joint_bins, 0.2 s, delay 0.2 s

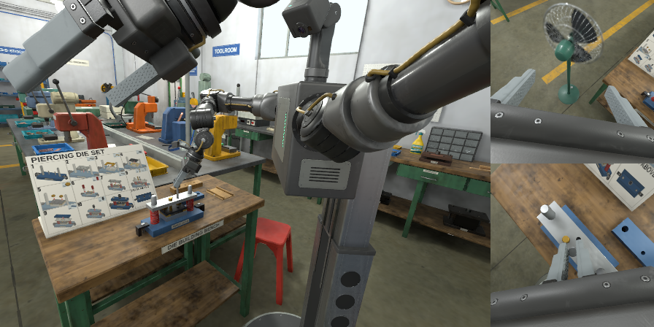R joints 92 32 -107 128 -68 -39 -16, 500 -162 172, 49 16 -85, 30 -95 -1, 13. L joints 28 116 14 140 -66 4 -39, 409 449 531, 80 4 -60, -6 -99 -15, 110. Torso joints 795. Base. Camera 237 702 536, -1 -96 -29, -100 -1 6

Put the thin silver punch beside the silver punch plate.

126 128 128 128 129 126 127 1 128 128 128 128 128 128 128 255 128 128 128 128
